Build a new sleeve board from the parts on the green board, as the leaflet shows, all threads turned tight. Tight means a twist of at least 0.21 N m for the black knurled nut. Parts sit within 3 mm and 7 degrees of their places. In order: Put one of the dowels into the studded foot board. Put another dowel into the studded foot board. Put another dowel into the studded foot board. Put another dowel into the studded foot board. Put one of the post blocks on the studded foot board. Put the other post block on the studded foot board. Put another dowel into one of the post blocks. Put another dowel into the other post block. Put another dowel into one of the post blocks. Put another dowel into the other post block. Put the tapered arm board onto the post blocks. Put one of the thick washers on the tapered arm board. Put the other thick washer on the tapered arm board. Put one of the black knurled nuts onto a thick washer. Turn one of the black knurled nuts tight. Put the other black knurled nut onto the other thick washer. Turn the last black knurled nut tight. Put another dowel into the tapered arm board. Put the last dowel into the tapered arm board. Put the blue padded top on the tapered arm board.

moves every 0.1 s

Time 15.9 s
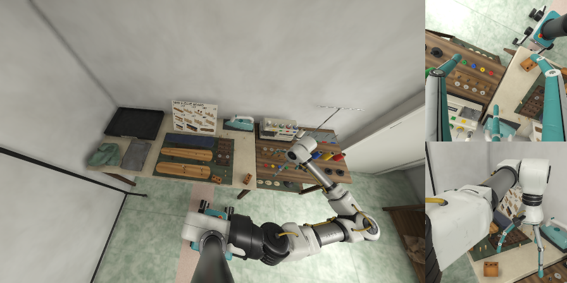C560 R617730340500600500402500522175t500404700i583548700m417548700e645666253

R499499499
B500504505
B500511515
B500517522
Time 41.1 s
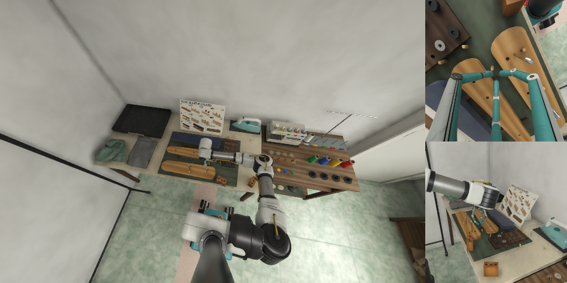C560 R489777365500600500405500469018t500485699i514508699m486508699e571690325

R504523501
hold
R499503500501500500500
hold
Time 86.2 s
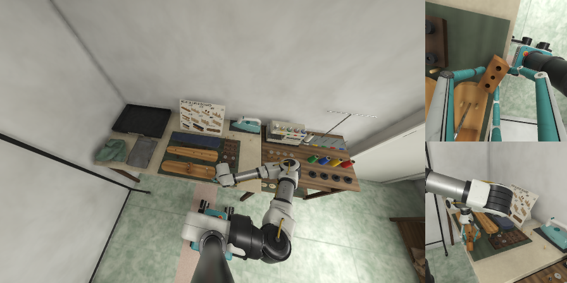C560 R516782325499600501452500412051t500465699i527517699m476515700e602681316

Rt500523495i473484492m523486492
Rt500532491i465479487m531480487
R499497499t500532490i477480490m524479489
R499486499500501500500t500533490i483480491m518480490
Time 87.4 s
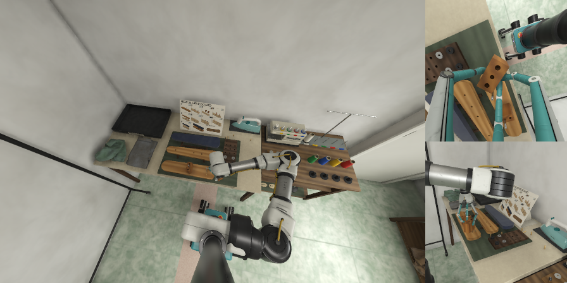C560 R506752332502600501411502454028t500466699i506513695m495513695e594669323

R453468530500541499500
R450479533501541498500e451492520
R450490532501538498500
R462504524501529499500
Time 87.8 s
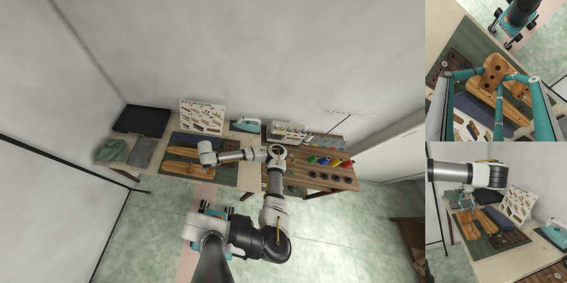C560 R490744343504600499400504500028t500467699i505513695m495513695e578666330

R477515514501518500500
R491515505
R498509501
hold
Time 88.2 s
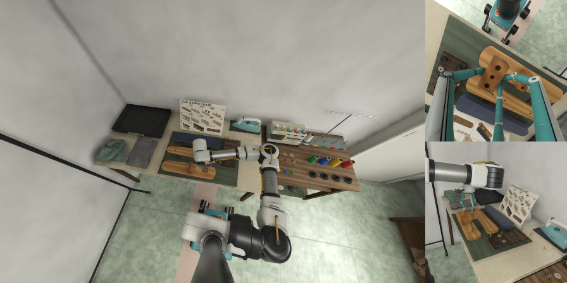C560 R485749346504600499401504516028t500467699i505513695m495513695e573669331

hold
hold
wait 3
R500500500499500499500
R501502501498500499500
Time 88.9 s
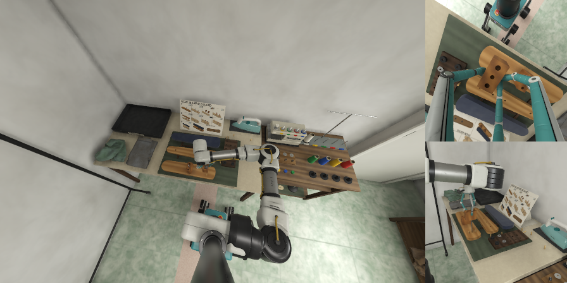C560 R485749346504600500401504516028t500467699i505513695m495513695e573670331

R501505501
R500507501499500499500
R500509500
R499510500
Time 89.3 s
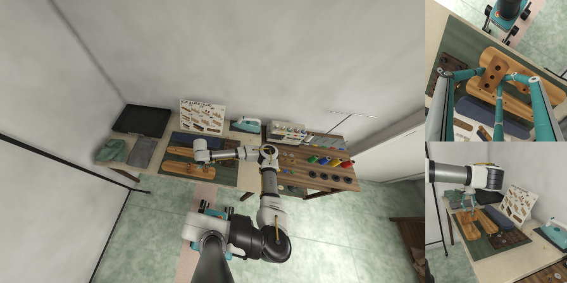C560 R486752347505600498401505516028t500467699i505513695m495513695e572671331

R499510499
R499508499
R498505499
R498502499
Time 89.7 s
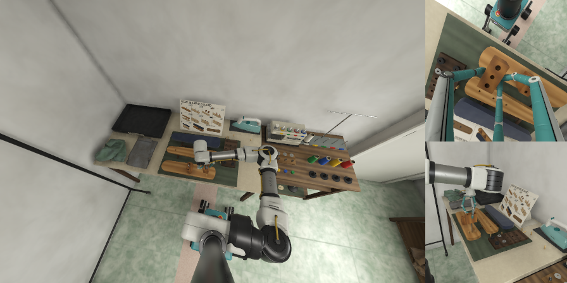C560 R486755347505600498401505516028t500467699i505513695m495513695e572673331

hold
hold
hold
R499507499
R499515499
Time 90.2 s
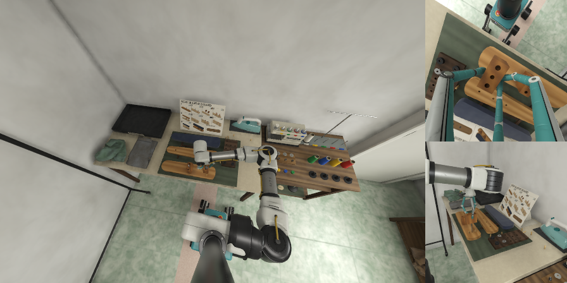C560 R486755347505600498401505516028t500467699i505513695m495513695e572673331

R499523499
R499529499i486480491m513480492
R499528500
R498526499
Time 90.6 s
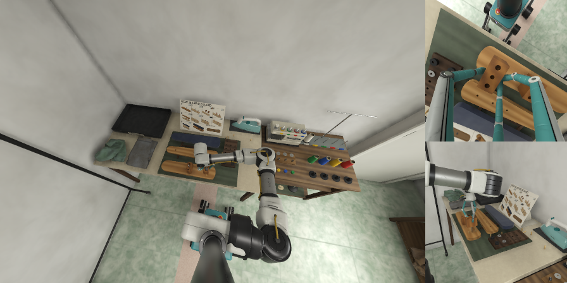C560 R486764347505600497401505516028t500466699i505513695m496513694e571678329

R499524499
R499523499
R499516499
R499511499
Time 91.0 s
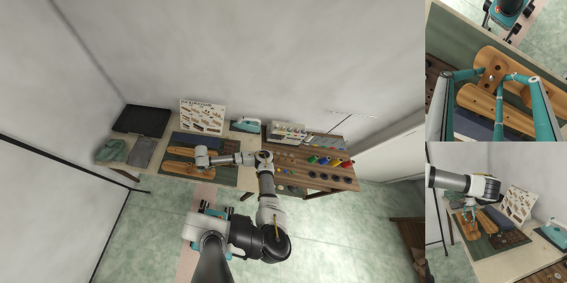C560 R486772347505600498401505516028t500466699i505513695m496513694e570682328

R498506499e499501500
R498505499e499500500
hold
R499501499
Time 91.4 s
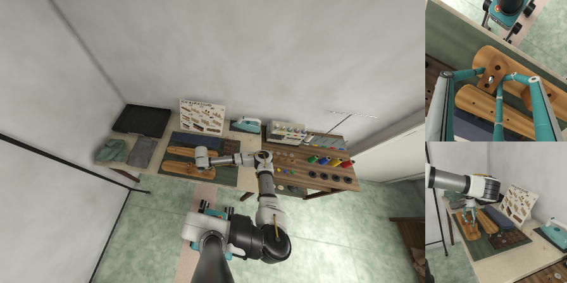C560 R486774347505600498401505516028t500466699i505513695m496513694e570683328

hold
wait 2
R499502499i487479492m512479492
R499506499
R499508499
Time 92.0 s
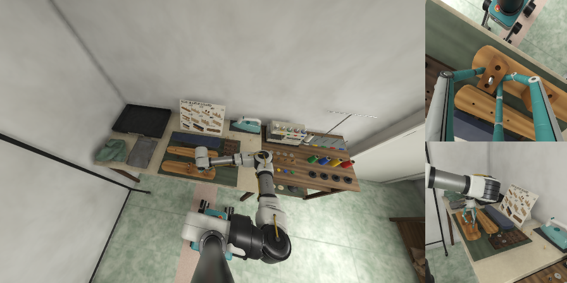C560 R486775347505600498401505516028t500466699i504513695m496513695e570683328

R499509499
hold
hold
hold
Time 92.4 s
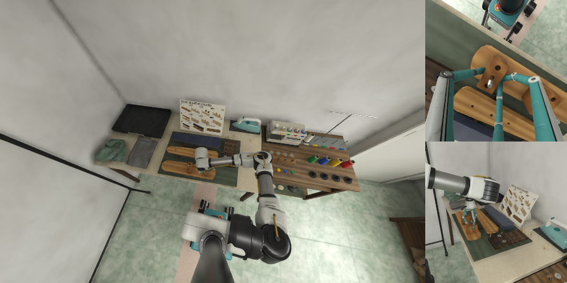C560 R486778347505600498401505516028t500466699i504513695m496513695e569684328

Rt500525494i488487494m509484495
Rt500508498i497494498m503494498
Rt500499500i501500500m499500500
Rt500499500i501500500m499500500
Rt500499500i502501500m498501500
R499498499t500499500i502501500m498501500
R499491499t500495500i509503501m492503501
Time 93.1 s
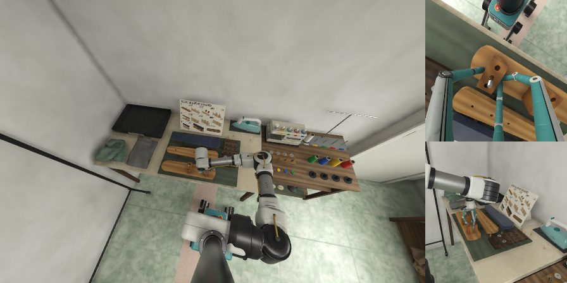C560 R486777347505600498401505516034t500463699i507515695m493515695e569684328

R499483499t500492500i521505503m479505503
R499472500t500494500i520504503m480504503
R499465500t500499500i515502503m485502503
R498461500t500503501m493500502
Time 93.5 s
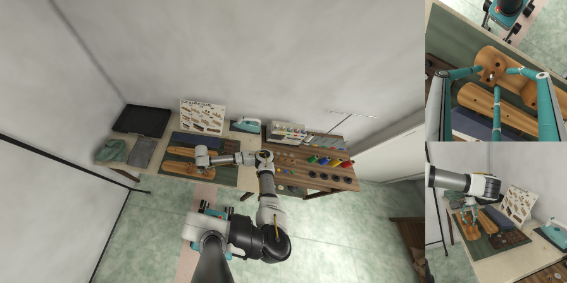C560 R486768347505600498401505516062t500457699i529519699m472519699e570681329

R499464499t500505500i503499501
R498474499t500505500
Rt500504500
Rt500503500i501500500
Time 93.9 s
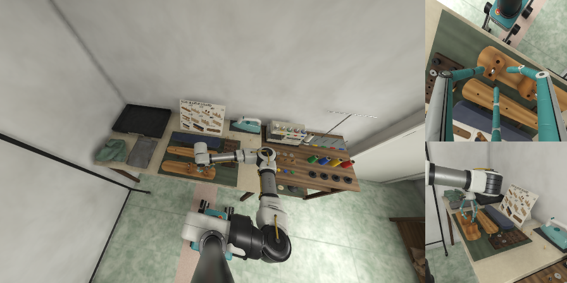C560 R486761347505600498401505516059t500463700i530518699m469519700e571676330

hold
hold
R500488500500498500500t500503500i498499500m502498500
R503479502500495500500t500508500i493496500m507495500e507484502
R512476508500489501500t500512500i490494500m510493500
